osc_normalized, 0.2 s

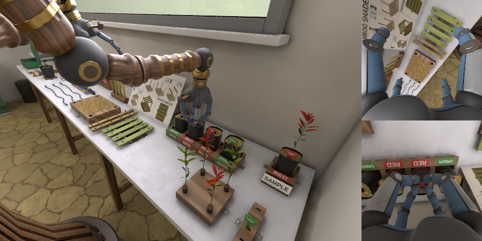R 717 -234 140, 0 6 -100, 74 67 4, 20, tips 0 -20 178, 20 -1 178, 0 19 178, -20 0 177. L 519 203 367, 32 -3 -95, -31 -95 -8, 195, tips 0 110 179, 110 0 179, 0 -110 179, -110 0 179. Base. Camera 157 -636 561, 64 56 -53, 67 -74 2

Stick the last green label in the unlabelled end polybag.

[0.000, 0.000, 0.000, 0.000, 0.000, 0.000, 0.73, 0.000, 0.000, 0.000, 0.000, 0.000, 0.000, 0.000, 0.000, 0.000, 0.006, -0.001, 0.001, 0.000, 0.000, 0.000, 0.000, 0.000, 0.000, -1.00, 0.000, 0.000, 0.000, 0.000, 0.000, 0.000, 0.000, 0.000, 0.000, 0.000, 0.000, 0.000, 0.000, 0.000, 0.000]
